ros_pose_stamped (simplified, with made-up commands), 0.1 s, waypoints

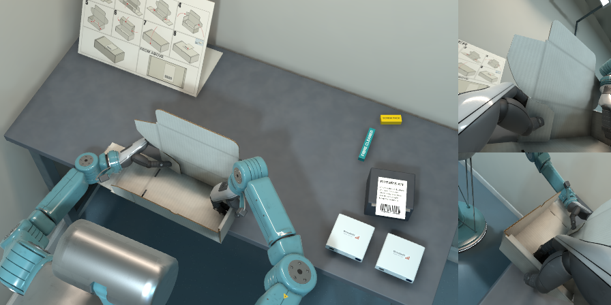R 543 8 837, 2 -30 -95, -10 95 -30, 12, tips 16 34 123, 22 62 124, 6 60 122. L 589 241 847, 24 -92 -31, -87 -6 -49, 1, tips 16 -40 123, 18 -59 126, 4 -53 124. Base. Camera -143 -414 2454, 44 28 -85, 51 -86 -1
right_pose: {position: {x: 0.5435, y: 0.0077, z: 0.8368}, orientation: {x: -0.051, y: 0.987, z: -0.153, w: 0.001}}
right_gripper: {position: 0.0121}
right_thumb: {thumb_x: 0.0157, thumb_y: 0.0340, thumb_z: 0.1230}
right_index: {index_x: 0.0221, index_y: 0.0623, index_z: 0.1243}
right_middle: {middle_x: 0.0056, middle_y: 0.0599, middle_z: 0.1222}
left_pose: {position: {x: 0.5888, y: 0.2406, z: 0.8467}, orientation: {x: 0.484, y: -0.649, z: 0.543, w: 0.223}}
left_gripper: {position: 0.0009}
left_thumb: {thumb_x: 0.0163, thumb_y: -0.0403, thumb_z: 0.1232}
left_index: {index_x: 0.0181, index_y: -0.0589, index_z: 0.1256}
left_middle: {middle_x: 0.0041, middle_y: -0.0535, middle_z: 0.1236}
base: {forward: 0.0000, left: 0.0000, turn_left: 0.000}

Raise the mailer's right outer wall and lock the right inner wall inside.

right_pose: {position: {x: 0.5392, y: 0.0066, z: 0.8401}, orientation: {x: -0.051, y: 0.987, z: -0.152, w: 0.001}}
right_gripper: {position: 0.0342}
right_thumb: {thumb_x: 0.0150, thumb_y: 0.0209, thumb_z: 0.1241}
right_index: {index_x: 0.0221, index_y: 0.0702, index_z: 0.1253}
right_middle: {middle_x: 0.0046, middle_y: 0.0695, middle_z: 0.1243}
left_pose: {position: {x: 0.5889, y: 0.2404, z: 0.8464}, orientation: {x: 0.484, y: -0.649, z: 0.541, w: 0.225}}
left_gripper: {position: 0.0000}
left_thumb: {thumb_x: 0.0088, thumb_y: -0.0641, thumb_z: 0.1113}
left_index: {index_x: 0.0198, index_y: -0.0344, index_z: 0.1142}
left_middle: {middle_x: 0.0050, middle_y: -0.0487, middle_z: 0.1210}
base: {forward: 0.0000, left: 0.0001, turn_left: 0.001}
